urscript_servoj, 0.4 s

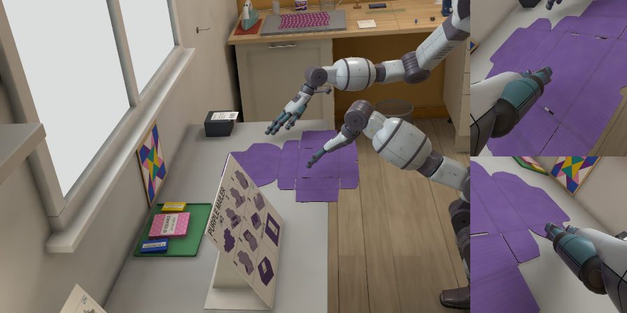R joints 36 35 -24 89 51 -60 -15, 733 -259 832, 3 4 -100, 84 53 5, 35, tips 73 128 92, 37 177 119, 6 189 127. L joints 19 13 -11 119 20 -97 -6, 545 144 872, -17 9 -98, -88 44 19, 35, tips 72 -128 92, 38 -177 120, 7 -188 127. Torso joints 549. Base. Camera 580 1923 1941, 17 -86 -48, -98 -13 -11
servoj([0.6233, 0.6039, -0.4225, 1.5483, 0.8922, -1.0436, -0.2616]) # right
rq_move(180) # right
set_thumb([0.073, 0.128, 0.092]) # right
set_index([0.037, 0.177, 0.119]) # right
set_middle([0.006, 0.189, 0.127]) # right
servoj([0.3317, 0.2252, -0.1971, 2.0690, 0.3435, -1.6852, -0.1131]) # left
rq_move(181) # left
set_thumb([0.072, -0.128, 0.092]) # left
set_index([0.038, -0.177, 0.120]) # left
set_middle([0.007, -0.188, 0.127]) # left
set_torso([0.549])
set_base([0.000, 0.000, 0.0000])

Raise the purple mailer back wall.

servoj([0.6022, 0.5516, -0.3582, 1.3018, 1.2324, -0.7459, -0.7648]) # right
set_index([0.037, 0.177, 0.120]) # right
set_middle([0.006, 0.189, 0.126]) # right
servoj([0.0314, 0.2339, -0.2303, 2.3040, 0.2992, -1.4866, -0.1365]) # left
rq_move(180) # left
set_index([0.038, -0.177, 0.119]) # left
set_middle([0.007, -0.189, 0.126]) # left
